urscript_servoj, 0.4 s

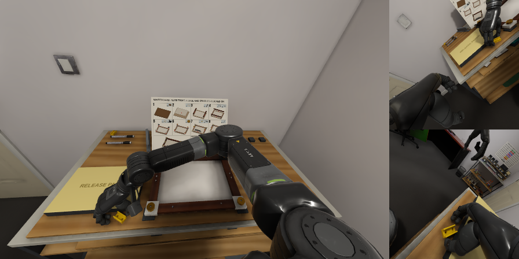R joints 84 34 -91 112 73 -50 8, 413 6 28, 0 0 -100, 30 95 0, 45, tips 16 17 124, 24 77 125, 7 77 125, -9 40 66, -22 39 59. L joints 90 88 -79 116 98 -58 -11, 421 350 135, 0 0 -100, -79 61 0, 51, tips 15 -13 124, 24 -80 126, 6 -80 126, -10 -40 66, -21 -39 60. Torso joints 230. Base. Head -38 30. Camera 114 -54 536, 63 -53 -56, -61 -79 6
servoj([1.4601, 0.5961, -1.5917, 1.9557, 1.2732, -0.8666, 0.1359]) # right
rq_move(135) # right
set_thumb([0.016, 0.017, 0.124]) # right
set_index([0.024, 0.077, 0.125]) # right
set_middle([0.007, 0.077, 0.125]) # right
set_ring([-0.009, 0.040, 0.066]) # right
set_little([-0.022, 0.039, 0.059]) # right
servoj([1.5669, 1.5300, -1.3805, 2.0229, 1.7174, -1.0128, -0.1885]) # left
rq_move(119) # left
set_thumb([0.015, -0.013, 0.124]) # left
set_index([0.024, -0.080, 0.126]) # left
set_middle([0.006, -0.080, 0.126]) # left
set_ring([-0.010, -0.040, 0.066]) # left
set_little([-0.021, -0.039, 0.060]) # left
set_torso([0.230])
set_base([0.000, 0.000, 0.0000])
set_head([-0.6642, 0.5231])

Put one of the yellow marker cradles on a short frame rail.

servoj([1.4556, 0.5798, -1.5921, 1.9741, 1.2408, -0.8754, 0.1788]) # right
set_thumb([0.015, 0.016, 0.124]) # right
set_ring([-0.009, 0.040, 0.065]) # right
set_index([0.024, -0.079, 0.126]) # left
set_middle([0.006, -0.079, 0.126]) # left
set_ring([-0.010, -0.041, 0.065]) # left
set_head([-0.6622, 0.5231])
